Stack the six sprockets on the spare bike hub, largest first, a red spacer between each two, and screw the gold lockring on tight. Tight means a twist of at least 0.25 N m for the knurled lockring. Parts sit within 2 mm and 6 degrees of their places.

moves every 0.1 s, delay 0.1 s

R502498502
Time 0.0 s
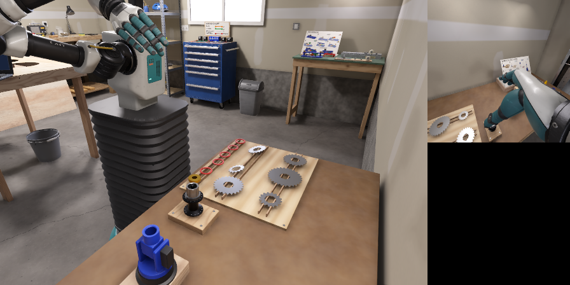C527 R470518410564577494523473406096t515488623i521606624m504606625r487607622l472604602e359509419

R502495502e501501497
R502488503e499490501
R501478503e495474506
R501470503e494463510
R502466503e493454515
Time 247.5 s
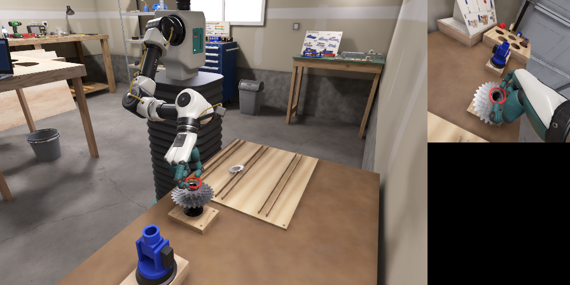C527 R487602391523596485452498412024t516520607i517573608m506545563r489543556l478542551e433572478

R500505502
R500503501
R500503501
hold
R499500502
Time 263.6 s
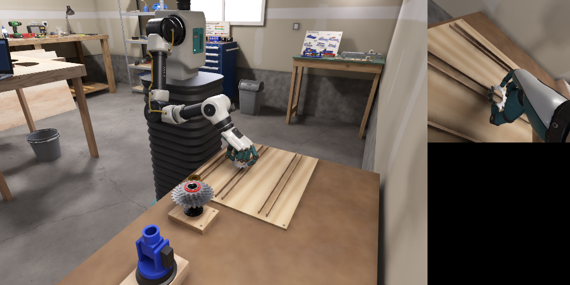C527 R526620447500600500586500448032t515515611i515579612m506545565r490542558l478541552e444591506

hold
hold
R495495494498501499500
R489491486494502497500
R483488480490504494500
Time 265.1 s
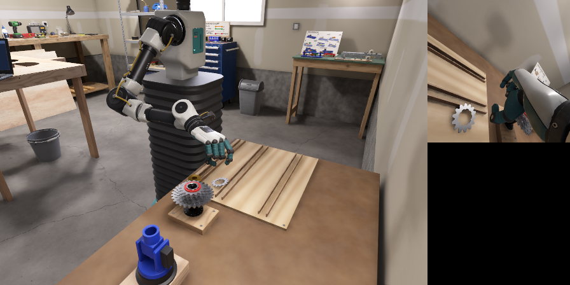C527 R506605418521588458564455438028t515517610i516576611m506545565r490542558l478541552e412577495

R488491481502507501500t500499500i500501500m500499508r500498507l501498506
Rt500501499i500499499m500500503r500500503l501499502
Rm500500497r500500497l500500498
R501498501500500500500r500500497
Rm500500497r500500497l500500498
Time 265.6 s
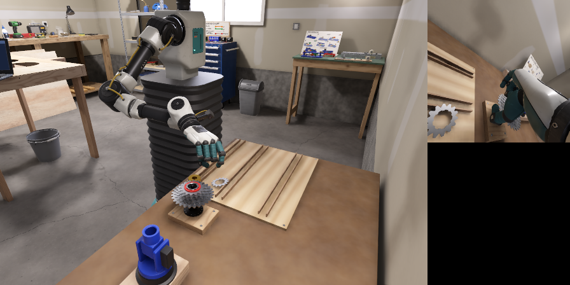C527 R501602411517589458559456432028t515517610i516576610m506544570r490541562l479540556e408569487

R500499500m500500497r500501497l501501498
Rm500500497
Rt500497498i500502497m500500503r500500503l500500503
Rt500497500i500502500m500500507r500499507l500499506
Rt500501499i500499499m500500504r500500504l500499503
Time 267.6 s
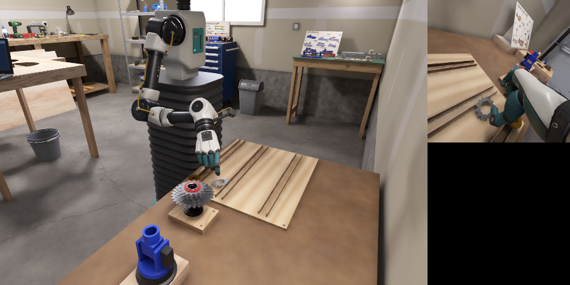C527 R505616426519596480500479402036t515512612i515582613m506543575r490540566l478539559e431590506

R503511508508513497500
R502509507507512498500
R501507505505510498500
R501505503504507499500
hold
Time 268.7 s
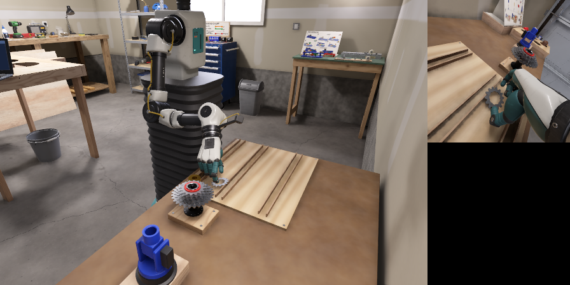C527 R506624429520597488478492403036t515512612i515582613m506543575r490540566l478539559e441593511

R501506501
hold
hold
R500499501
hold
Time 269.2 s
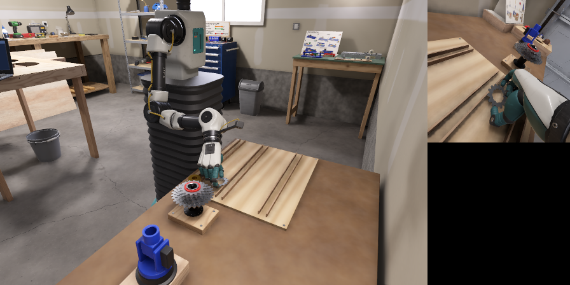C527 R507628429520597488478492403036t515512612i515582613m506543575r490540566l478539559e441593512

Rt500501500i500498500
Rt500505499i501495499m500500498r500500498l501501499
Rt500506499i501494499m500500497r500500497l501501497
Rm500500497
Rm500500497r500500497
Rm500500497r500500497l500500498
R501501500m500500497l500500498
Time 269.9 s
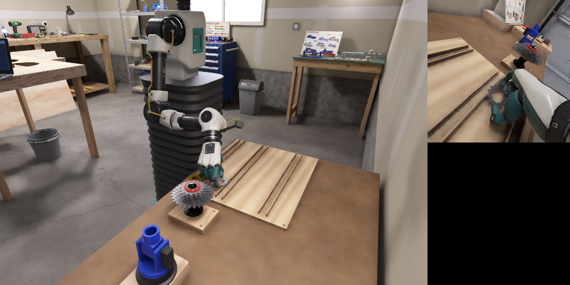C527 R507628429520597488478492403032t515514611i515579612m506544570r490541562l479540556e441593512

Rm500500497r500500497l500500498
Ri500497499m500500497l500501498
hold
R501500501m500500497r500501498l500501498
R500498501
R500496501
R500492500
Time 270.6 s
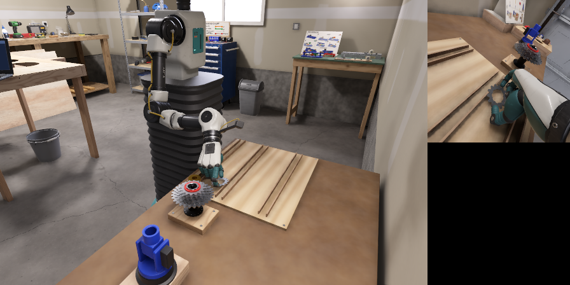C527 R507628429520597488478492403032t515514611i515579611m506544565r490541558l478541552e442593512

R501489501t501503499m500501500r500501499
R501486501
R501485501
R500485500
R500488501
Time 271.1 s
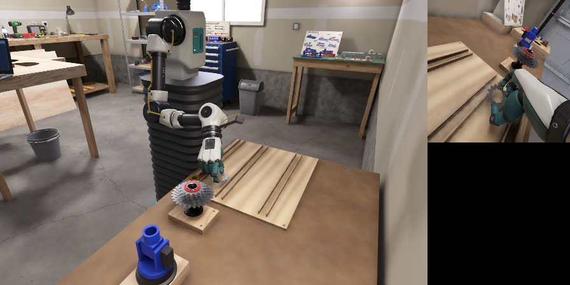C527 R507623429520597488478492403033t516514611i515579611m506545565r490542557l478541552e441593510

hold
hold
hold
R499490497
R496481492500500501500
R493471486501501502500
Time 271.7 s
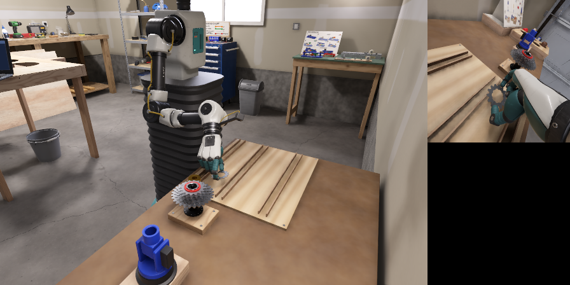C527 R507620429520597488478492403033t516514610i515579611m506545565r490542557l478541552e441592509

R491468482502501503500
R490466479503502504500
R489467477504502506500
R488469474504503507500t499503499
R487473472505504508500
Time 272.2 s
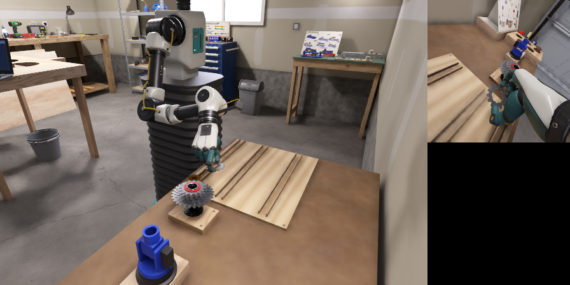C527 R501605418514599492476495403033t516514610i515579611m506545565r490542557l478541552e441584492

R485477469504504508500
R484481467504505508500
R483487466504505509500
R484493466504505509500
R484500467502505508500
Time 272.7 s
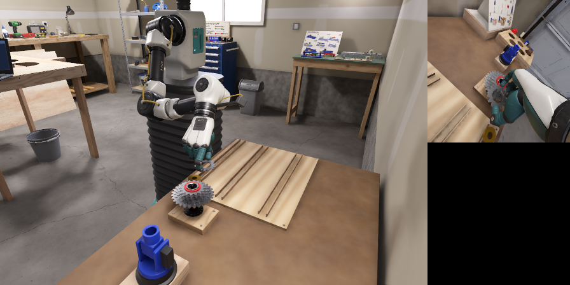C527 R494597405501600498470499405033t515514610i515579611m506545565r490542557l478541552e446577482

R486506471501505507500
R489510479500504505500
R493510486499502503500
R496507494
hold
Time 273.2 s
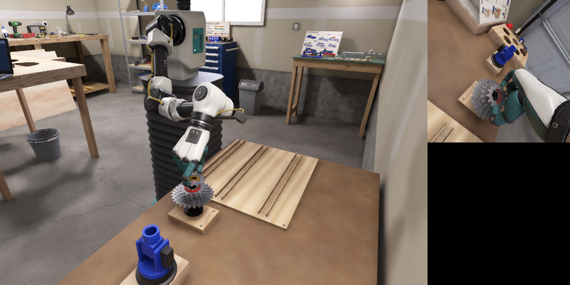C527 R488600392491600502463498407033t515514610i515579611m506545565r490542557l478541552e453572477

R499499501
hold
hold
R500500501499502501500
R500503502499503502500
R501504502
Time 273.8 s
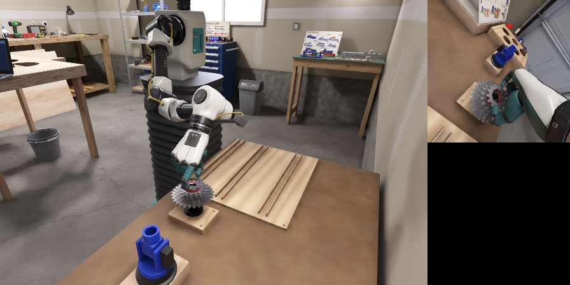C527 R487601391491600501463497407033t515514610i515579611m506545565r490542557l478541552e454572477

R500504502499501501500
R500502501
R499501501
R499499502
R498499502
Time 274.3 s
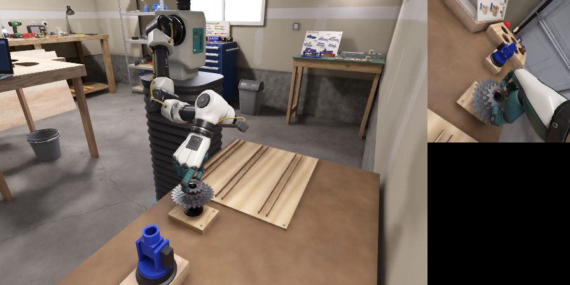C527 R487604391489599500461495408033t515514610i515579611m506545565r490542557l478541552e455573478

R498498502
R497498502
R498498502499500498500
R499499502498500495500
R499499502497500494500
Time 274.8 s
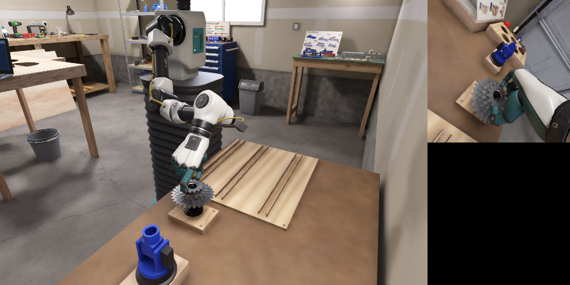C527 R487604391490599499461495408033t515514610i515579611m506545565r490542557l478541552e454573478

R499499502498500494500
hold
R500499501499500498500
hold
hold
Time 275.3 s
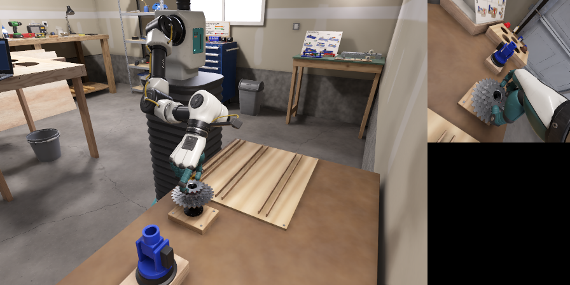C527 R487604391497600496460495408033t514514610i515579611m506545565r490542557l478541552e449574479

hold
Rt500501500i500499500
Rt500499502i500501502
Rt500498503i500502503
R500498502t499498503
R499498501
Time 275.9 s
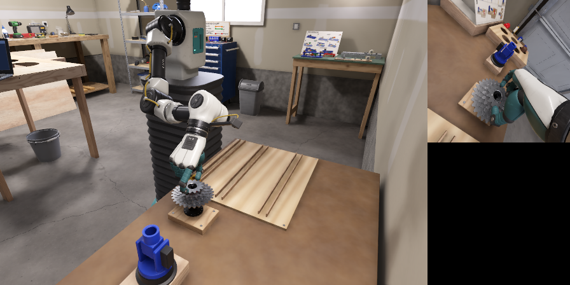C527 R487604391497600496460495408035t514513612i515581614m506545565r490542557l478541552e449574478

R499497501t500500501
R500496501
R500494502t499500500
R500491502
R500487501t501499500m500499503r500500502l500500502
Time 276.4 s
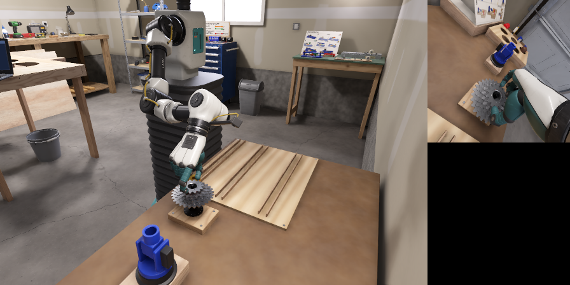C527 R487603391497600496460495408035t514513613i515581614m506545565r490542557l478541552e449573478

R500480501i500501500m500499505r500499504l500499504
R500476501m500500506l500499503
R499481502t501499500m500500506
Rt500499500r500500502l500500502
Rm500500503
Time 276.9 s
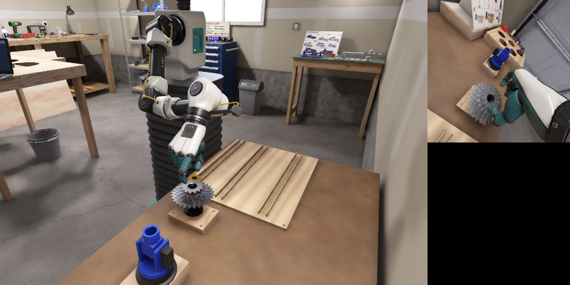C527 R487596391497600496460495408036t515512613i515582614m506544572r490541561l478540555e448571476

R500498501r500500502
Rr500500502l501500502
hold
Rr500500502
R500497501l500499501
Rr500499501
R500497502r500499501
hold
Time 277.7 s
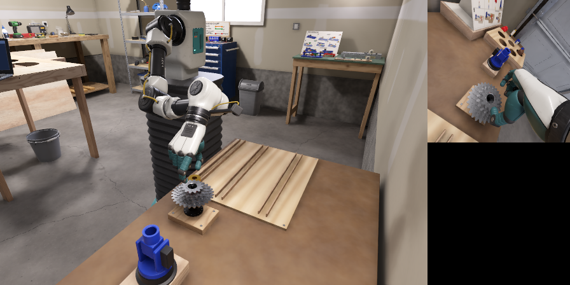C527 R487595391497600496460495408037t515511613i515582614m506544574r490541565l478539559e448571476

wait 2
Rt500499501i500502501m500500501
Rt501495506i501507507m499501512
Rt503488510i503515510m498514535
Rt497482509i506519508m499537547
Rt500483505i507512504m501557538
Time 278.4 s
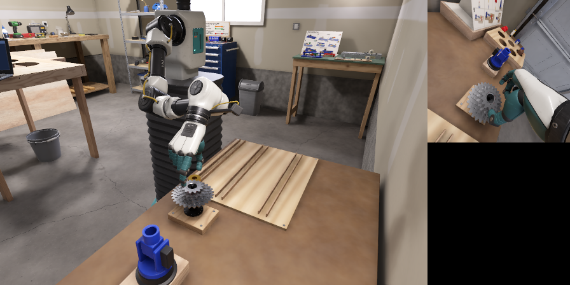C527 R487595391497600496460495408054t517503621i517595623m505548598r490540566l478539559e448571476

Rt502490501i506504501m502545517
Rt501495499i503503500m501527502
Rm500512499
Rm500507500
R500497502t499507501i500496501m500494500
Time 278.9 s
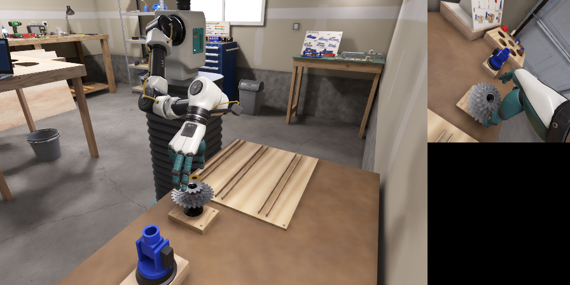C527 R487595391497600496460495408096t516488623i523605625m506604625r490540566l478539559e448571476

R499494510498499499500t500516501i500488500m500488500
R498491519496498498500t500516501i500489500m500488500
R497491529492497497500t500512500m500488500
R497492536488496496500i500491499m500488500
R497498543489495496500t500507500i500489500m500489500
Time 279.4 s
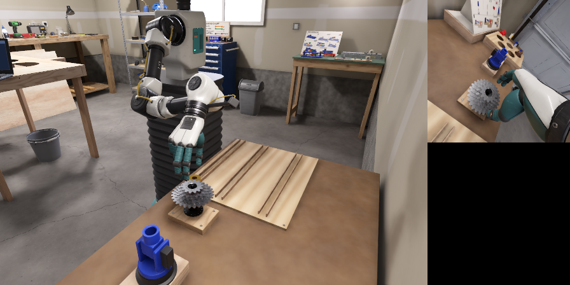C527 R486593398500599489463490408070t515506624i523592625m506590625r490540566l478539559e441573478

R498504548492493497500t500507500i500498500m501500500
R498514548497492498500t500504500i500497500m500497500
R499522546501492500500t500503500i500498500
R499528538507493502500t500501500m500497500
R500530529512494504500t500504500m500499500
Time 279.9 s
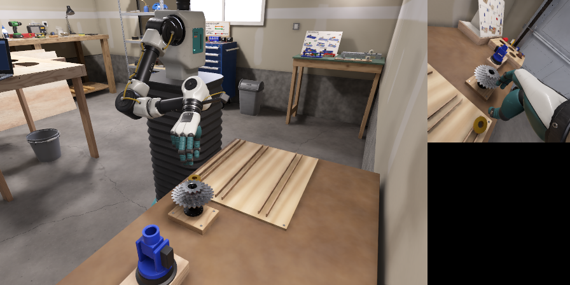C527 R485600421505598482474484405054t515512624i523582625m506582625r490540566l478539559e421579491

R500530520514495504500t499500500
R501530515512497504500t500499500
R501527511509498503500
R501522507505499502500t500499500
R500512504
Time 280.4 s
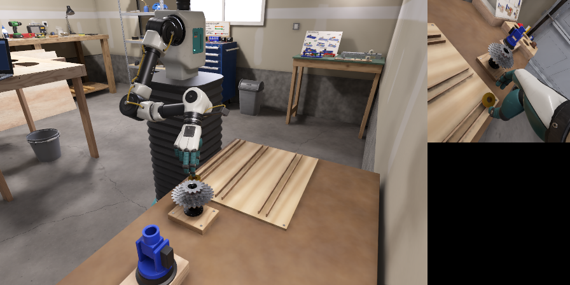C527 R485613428500600499480499402054t515513624i523582625m506582625r490540566l478539559e423582496

hold
R501499501500500500500
hold
hold
R500506500
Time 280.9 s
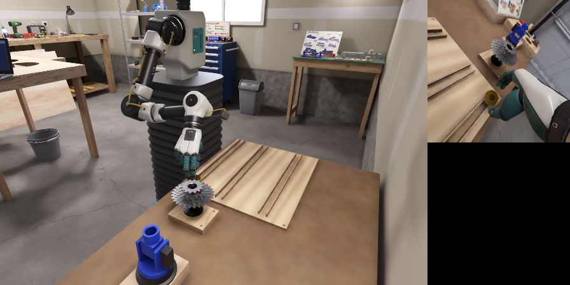C527 R485616429500600500480500402054t515513624i523582625m506582625r490540566l478539559e424584497

R500514500
R500517500
R501513500
R501507501
hold
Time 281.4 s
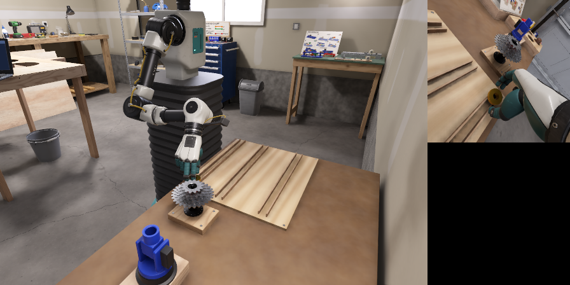C527 R485622429500600500480500402054t515513624i523582625m506582625r490540566l478539559e425585500

R500499501
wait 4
R501499500
hold
hold
hold
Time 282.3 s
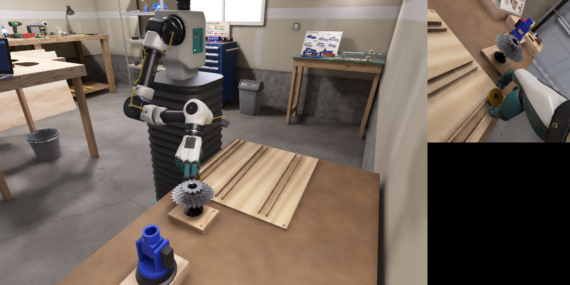C527 R485622428500600500480500402054t515513624i523582625m506582625r490540566l478539559e425586500

Rt500512500i500488500m500488500
hold
Rt500511500i500488500m500488500
Rt500498500m500499500
Rt500506499i500498500m500497499
Rt501515496i499495498m500494497r500500497l501501498
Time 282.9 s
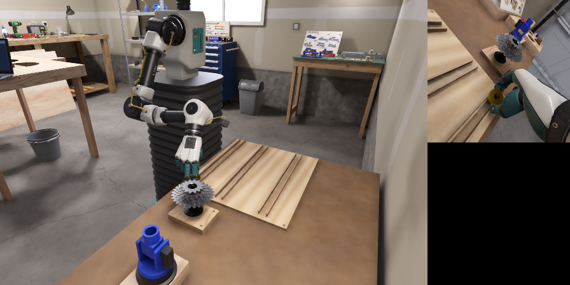C527 R485622428500600500480500402037t515520625i524571626m506572626r490540566l478539559e425586500

Rt502519495i499494498m500493497
Rt501514497i499495498m500494498l501501497
Rt501514497i499492498m500492498r500500497
Rm500491498l500500498
Rt501515497r500500497l500500498
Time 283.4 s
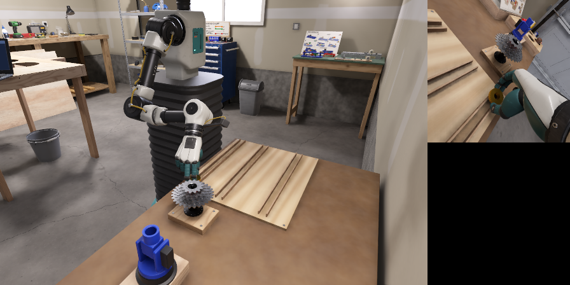C527 R485622428500600500480500402035t515522624i523571625m506572625r490540562l479540556e425586500

R500497501i499491499r500500497l500500498
R500494501t501516497l500501498
R500491501r500501497l500501498
R501489501t501517496m500491497l500501498
R501487501t501518496l500501498
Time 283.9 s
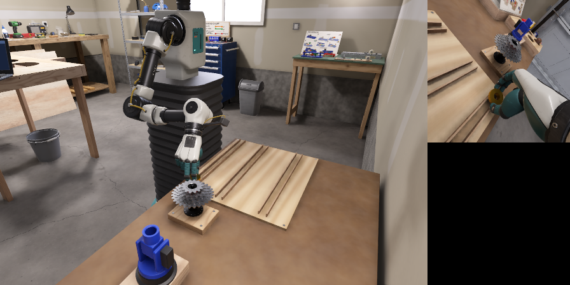C527 R485621428500600500480500402035t515521624i524571626m506571625r491540558l479541553e425585500

R501486501i499491498r499501499
R500485501t501519496
R501488501m500490497r499501499
Rr500502499
R501497501i499490498
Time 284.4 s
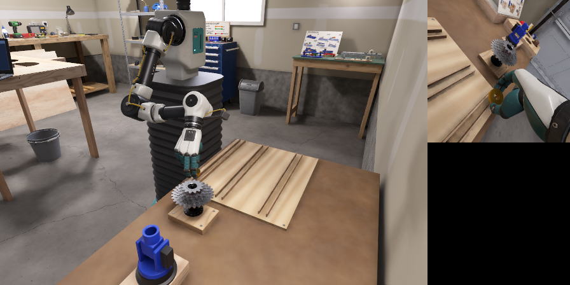C527 R485615429500600500480500402034t515521624i524571626m506571625r490542556l478542551e424583497

Rt502520495
hold
R501497501500499500500
R503493501501495500500
R505487500501491501500
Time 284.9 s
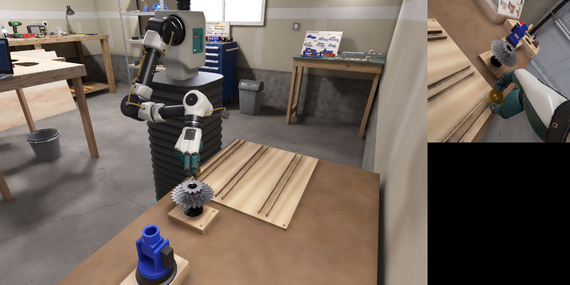C527 R485615429500600500481500402034t515522624i524570626m507571625r490543556l478542551e424583497

R508482499501487502500
R510478497501484502500
R511477495501481502500
R510478492502480502500
R509480490502480502500
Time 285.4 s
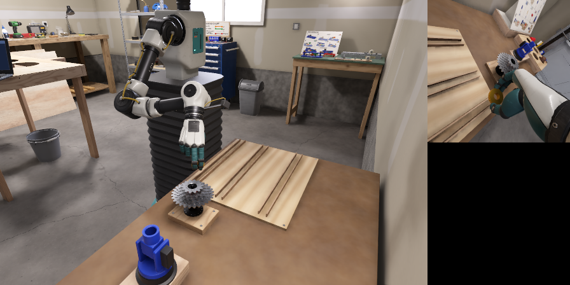C527 R489605426496600502509502400034t515522624i524570626m507571625r490543556l478542551e419575488

R508481488502480502500
R507483487502480501500
R506485486502480501500
R505486485502480500500
R505487485502480500500
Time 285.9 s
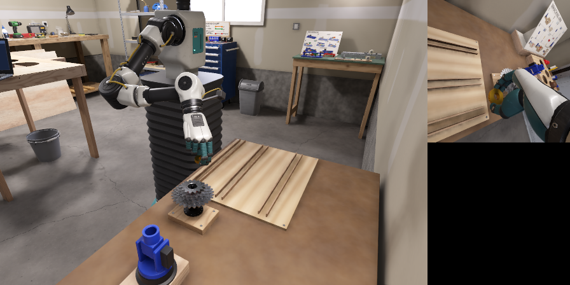C527 R492598420493600504541506409034t515522624i524570626m507571625r490543556l478542551e413558475

R504489484502480499500
R503491484502480499500
R502492483501480499500
R502492483501480499500
R501493483501480498500
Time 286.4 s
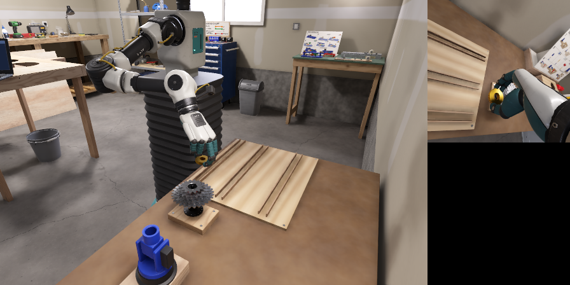C527 R493595412492600504567508426034t515522624i524570626m507571625r490543556l478542551e410545469

R500494483501480498500t503520495i498490497
R499496484500480498500
R498497485500480498500
R497498485500480498500
R497499485500479498500
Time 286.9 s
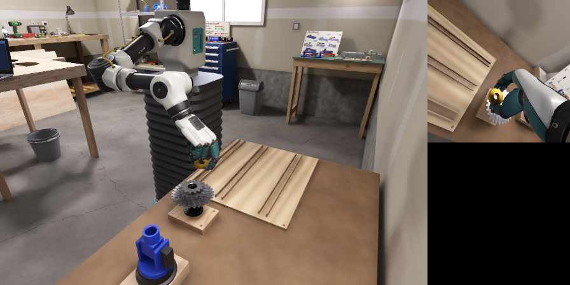C527 R493593404494600503588507452034t516521624i524570625m507571625r490543556l478542551e413543467

R497499486500479498500
R496500487500479498500
R495500488500480498500
R494501489500480498500
R494502489499480498500
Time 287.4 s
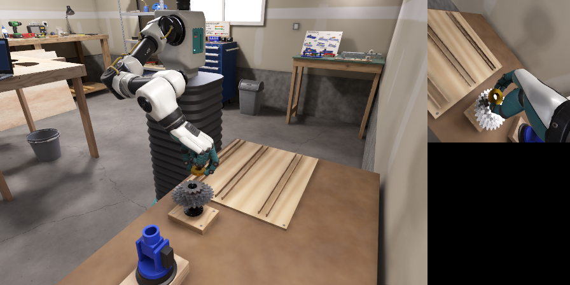C527 R491594397497600502599504484034t516521624i524570625m507571625r490543556l478542551e424549465

R494502490499480498500
R494502492499482499500
R494502494499484499500
R494502495499487499500
R496501498499490499500
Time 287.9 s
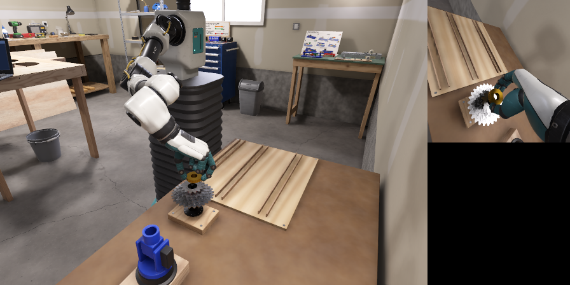C527 R488596391500600501599500514034t516521624i524570625m507571625r490543556l478542551e440549461

R498499500499494500500
Rt500521495
hold
hold
hold
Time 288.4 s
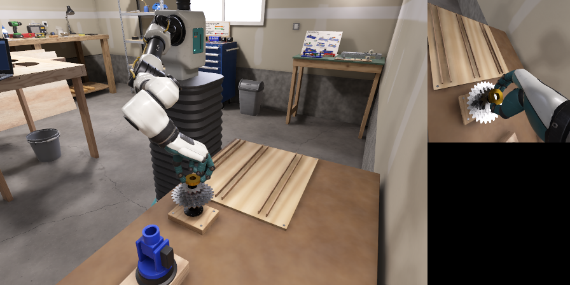C527 R488597390500600500598500521034t515521624i524570625m507571625r490543556l478542551e447546460

hold
R499497504
R498497505
hold
hold
R500497503
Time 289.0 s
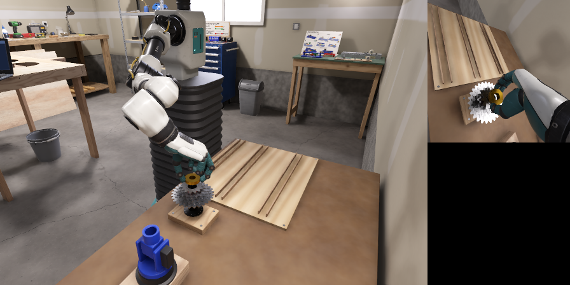C527 R487597391500600500598500521034t515521624i524570625m507571625r490543556l478542551e445547460

hold
hold
R499501502
R499506502
R499506503
hold
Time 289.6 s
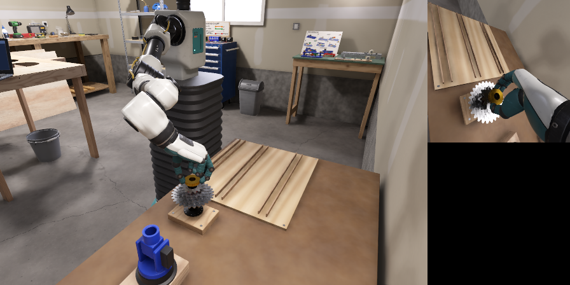C527 R487598391500600500598500521034t515521624i524570625m507571625r490543556l478542551e446547460

R499499503500500500500
hold
hold
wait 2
R500499502t503521495
hold
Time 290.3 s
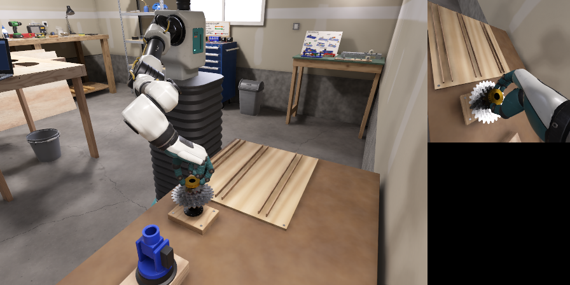C527 R487599391500600500598500521034t515521624i524570625m507571625r490543556l478542551e446547460

R500499503
R499499503
R499499503
R499499503
R500499503
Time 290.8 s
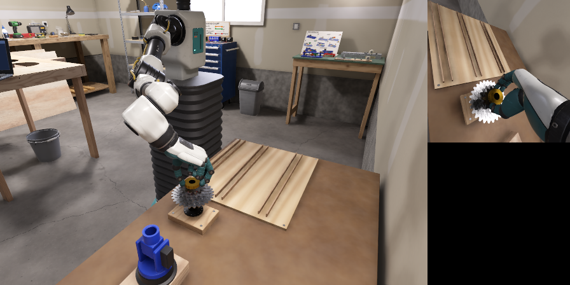C527 R487600391500600500598500521034t516521624i524570625m507571625r490543556l478542551e447547460

hold
R500499503
hold
Rt501521495
hold
R500500503
R500498503
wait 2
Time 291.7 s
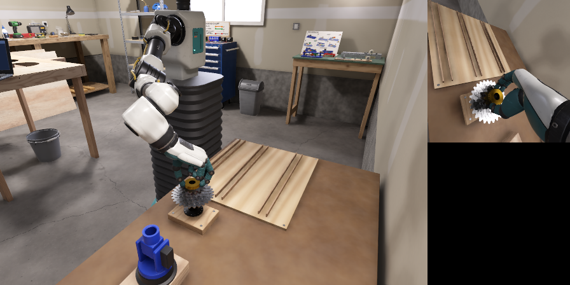C527 R487600391500600500598500521034t516521624i524570625m507571625r490543556l478542551e448547460

hold
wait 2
R499498502500511500500
R499498502500521500500t501525493i499488497m499489496
R499498503500527500500t501527492m499488496
R499498502500531500500
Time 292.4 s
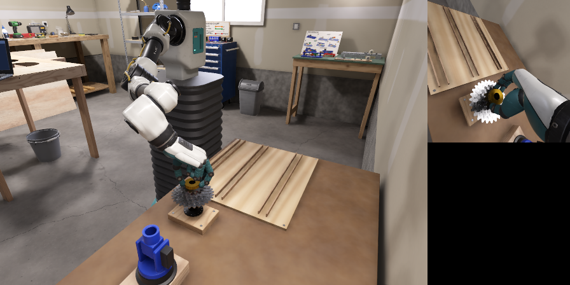C527 R487600391499600500600501500034t514522624i524570625m506570625r490543556l478542551e436551463

R499498502500536500500i498488497m500488496
R499498502499540500500
R500498502499540499500
R500498502500539499500
R500498502500539500500
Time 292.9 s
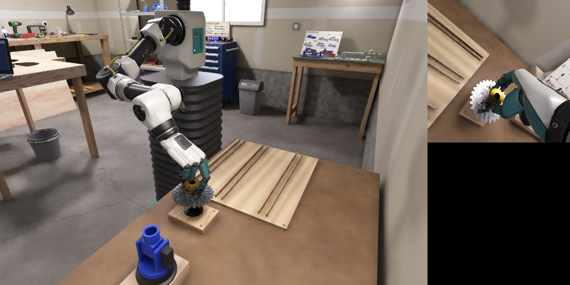C527 R487600391500600500585500447033t513522624i524570625m506571625r490543556l478542551e419549467

R500498502500540500500t505525493i498487497m500487496
R500498502500542500500
R500498502500545500500
R500498502500547501500
R500498502500548501500
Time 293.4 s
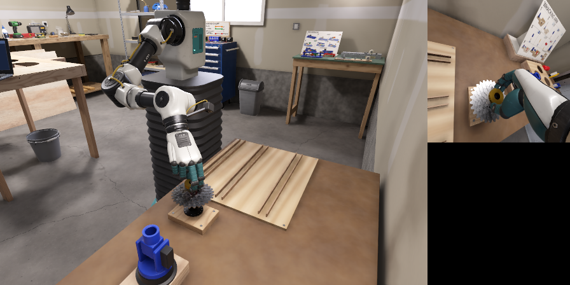C527 R487600391501600500532500405033t514523624i524571625m506571625r490543556l478542551e420558471

R500498502500547501500
R500498502501547501500
R500498502501547501500
R500498502501548501500
R500498502501548501500
